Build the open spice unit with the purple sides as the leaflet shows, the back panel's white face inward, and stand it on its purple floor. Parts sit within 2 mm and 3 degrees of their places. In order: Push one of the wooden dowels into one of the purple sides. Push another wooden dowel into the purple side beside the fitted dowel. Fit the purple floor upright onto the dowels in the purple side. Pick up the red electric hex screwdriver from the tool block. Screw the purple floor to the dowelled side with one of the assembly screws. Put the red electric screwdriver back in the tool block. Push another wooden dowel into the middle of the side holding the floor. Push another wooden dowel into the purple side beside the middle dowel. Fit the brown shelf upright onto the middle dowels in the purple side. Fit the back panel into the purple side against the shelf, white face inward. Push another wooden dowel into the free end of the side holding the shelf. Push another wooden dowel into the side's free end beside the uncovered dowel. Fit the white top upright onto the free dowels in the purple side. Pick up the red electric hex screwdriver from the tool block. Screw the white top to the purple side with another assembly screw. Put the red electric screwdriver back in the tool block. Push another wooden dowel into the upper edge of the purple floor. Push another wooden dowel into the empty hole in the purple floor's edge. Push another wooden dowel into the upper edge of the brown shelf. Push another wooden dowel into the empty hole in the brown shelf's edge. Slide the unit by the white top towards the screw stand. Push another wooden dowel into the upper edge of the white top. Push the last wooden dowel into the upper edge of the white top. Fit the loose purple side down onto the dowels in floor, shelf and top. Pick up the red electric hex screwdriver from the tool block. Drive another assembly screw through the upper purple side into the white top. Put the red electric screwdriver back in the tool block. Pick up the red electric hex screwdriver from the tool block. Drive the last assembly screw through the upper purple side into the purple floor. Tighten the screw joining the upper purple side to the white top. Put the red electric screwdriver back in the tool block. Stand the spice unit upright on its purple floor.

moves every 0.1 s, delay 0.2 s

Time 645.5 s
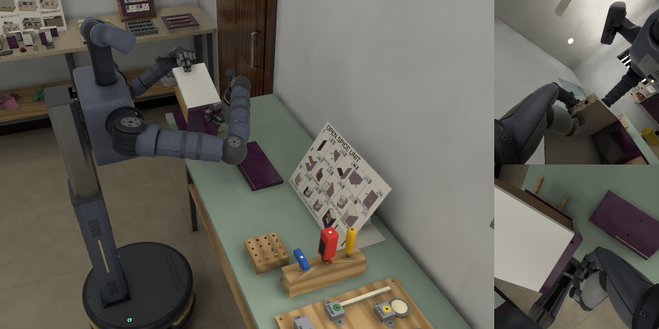C539 R459747623410542488535586538000t517535606i519552607m506544567r490542560l478541554e488723540 L437722676533537413487593535009t515466624i523442625m506442625r490457556l478458551e359767702

hold
R499500502
hold
R500499502
hold
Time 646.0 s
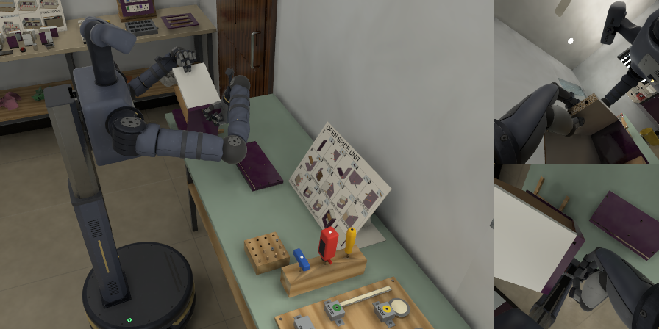C539 R458747624410542488535586538000t517535606i519552607m506544567r490542560l478541554e488723541 L437722676533537413487593535009t515466624i523442625m506442625r490457556l478458551e359767702

R499498501
R498498501
R498498501
R498499502
R498499503
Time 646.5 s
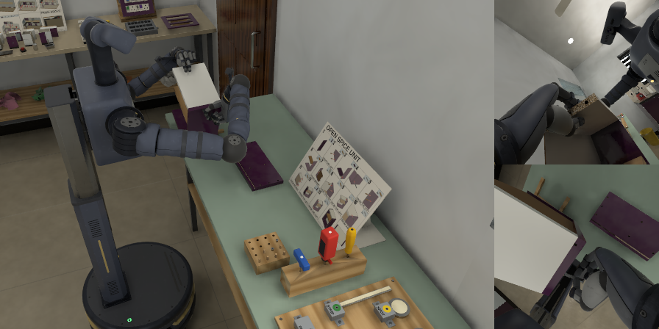C539 R458746625410542488535586538000t517535606i519552608m506544567r490542560l478541554e489723542 L437722676533537413487593535009t515467624i523442625m506443625r490457556l478458551e359767702

R498499503
R498498503t502503499i501496497m500500499r500500499
R498498503i501495497m500500498l501500499
R498498503r500500498
R497498503m500500498l500500498
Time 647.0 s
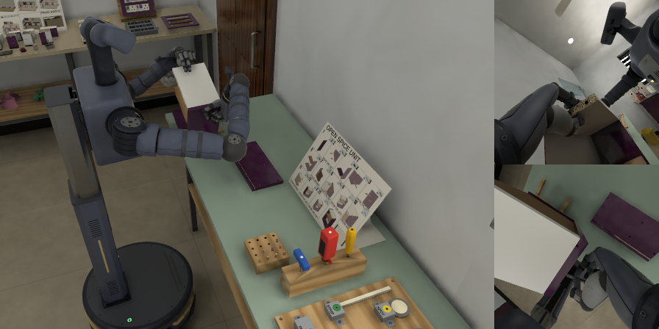C539 R457746626410542488535586538000t516536606i519552607m506544567r490542560l478541554e489723543 L437722676533537413487593535009t515467624i523443625m506443625r490457556l478458551e359766702

Rr500501499
R498499502
hold
hold
hold
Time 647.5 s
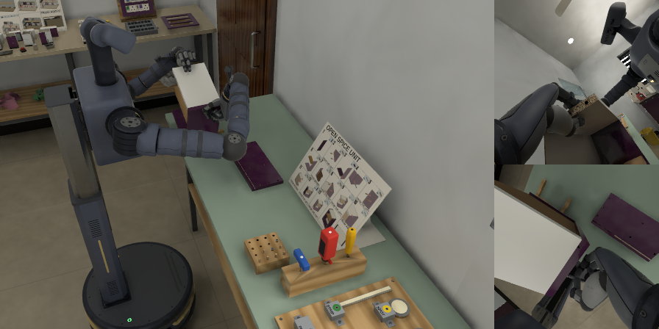C539 R457745627410542489535586538000t516536606i519552607m506544565r490542558l478541552e488722543 L437722676533537413487593535009t514467624i523443625m506443625r490457556l478458551e359766702

R499501498
R500502495
R502503492
R503503492500501502500
R502502495499504507500
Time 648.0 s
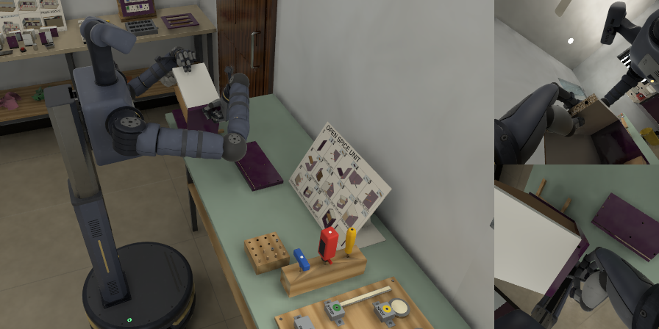C539 R457746626410542489535586538000t517535606i519551607m506544565r490543558l478541552e488723543 L437722676533537413487593535009t514467624i523443625m506443625r490457556l478458551e359766702

R501501497497507512500
R501502498496508515500
R501502499497507515500
R500501499498505510500
hold
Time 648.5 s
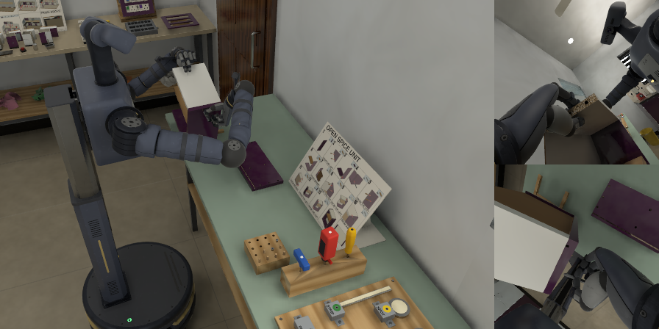C539 R458746624405530494527590533000t517535606i519551607m506544565r490543558l478541552e488727539 L437722676533537413487593535009t514467624i523443625m506443625r490457556l478458551e359767702

R500499500500500500500
hold
hold
R499500499
hold
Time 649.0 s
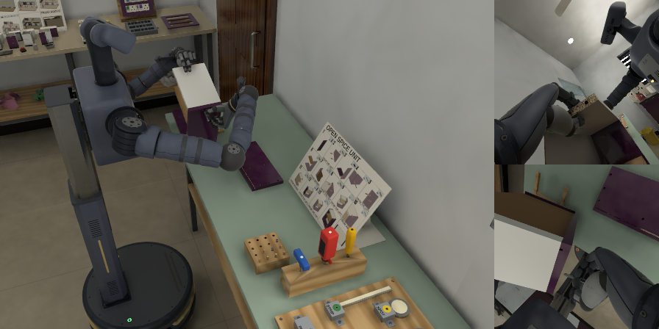C539 R458746624402519499518594530000t517535606i519551607m506544565r490543558l478541552e487729538 L437722676533537413487593535009t514467624i523443625m506443625r490457556l478458551e359767702

R500500499501500500500
R499499500504500501500
R498498500507500503500
R498498501
R499499501
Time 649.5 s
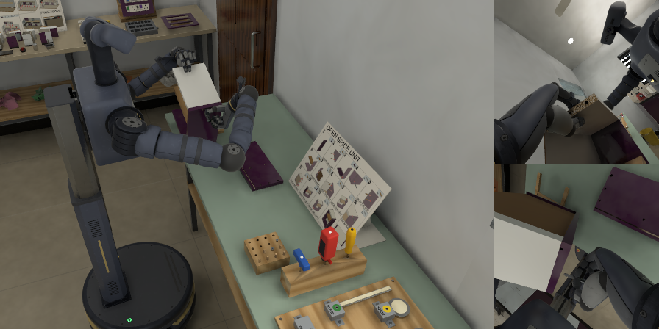C539 R458746624402518499517593532000t517535606i519551607m506544565r490543558l478541552e487730538 L437722676533537413487593535009t514467624i523443625m506443625r490457556l478458551e359767702

R499499502
R498499502
R499499501
hold
hold
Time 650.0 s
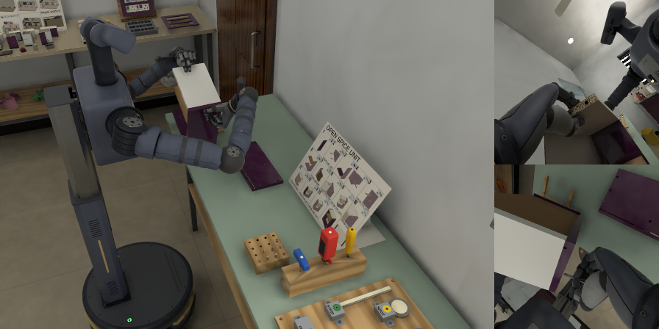C539 R457745625401516500515592536000t517535606i519551607m506544565r490543558l478541552e487731537 L437722676533537413487593535009t514467624i523443625m506443625r490457556l478458551e359767702

hold
R500500500
R500500501
R500499501
R499499501
R499499501
R499499501
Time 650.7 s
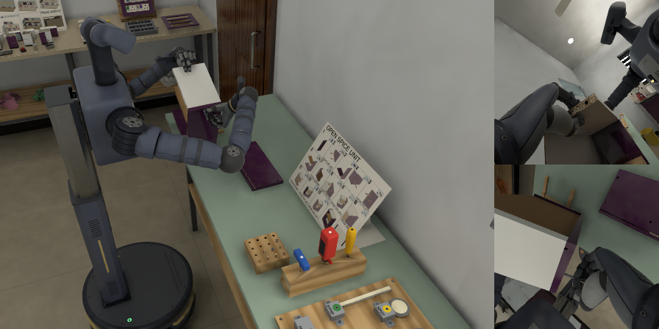C539 R457745625401516500515592536000t517535606i519551607m506544565r490543558l478541552e487731538 L437722676533537413487593535009t514467624i523443625m506443625r490457556l478458551e359767702

R499499501
R499499501
R499499502
R499499502
R499499501
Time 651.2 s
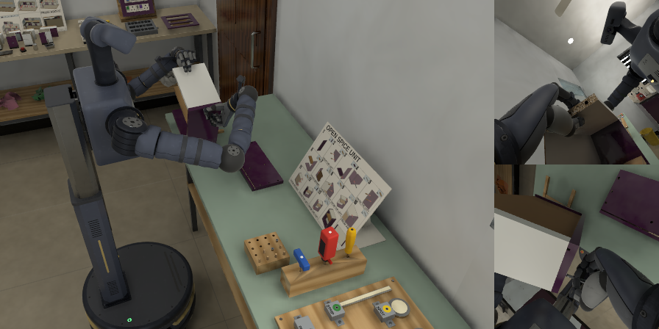C539 R457745626401516500515592536000t517535606i519551607m506544565r490543558l478541552e487731539 L437722676533537413487593535009t514467624i523443625m506443625r490457556l478458551e359767702

R499498501
R499499501
hold
hold
hold
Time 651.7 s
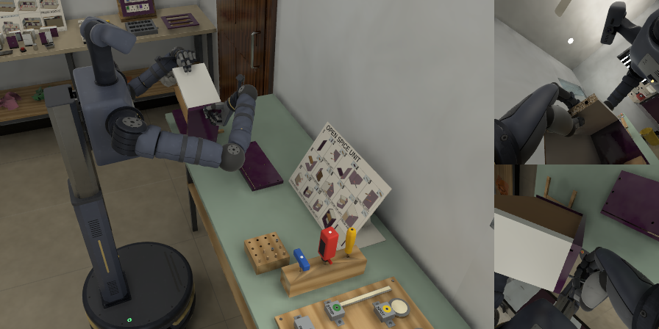C539 R456744627401516500515592536000t517535606i519551607m506544565r490543558l478541552e487730540 L437722676533537413487593535009t514467624i523443625m506443625r490457556l478458551e359767702

R499499500
R499499501
R499498502
R499498503
R499499503
